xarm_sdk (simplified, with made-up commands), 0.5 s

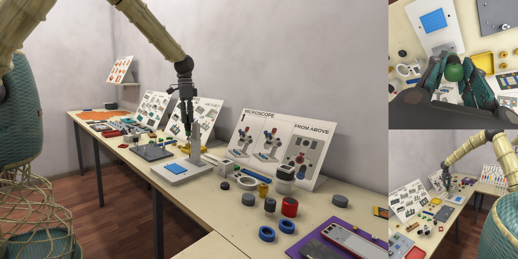R 800 -278 212, 4 -10 -99, 30 95 -8, 31. Base. Camera 461 -1110 393, 40 88 -25, 91 -41 2
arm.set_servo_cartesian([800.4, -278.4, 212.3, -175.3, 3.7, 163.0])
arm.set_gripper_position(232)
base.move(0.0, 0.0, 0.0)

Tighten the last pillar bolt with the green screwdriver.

arm.set_servo_cartesian([800.2, -276.5, 208.8, -181.7, 6.3, 95.5])
arm.set_gripper_position(138)
base.move(-0.1, 0.0, 0.0)
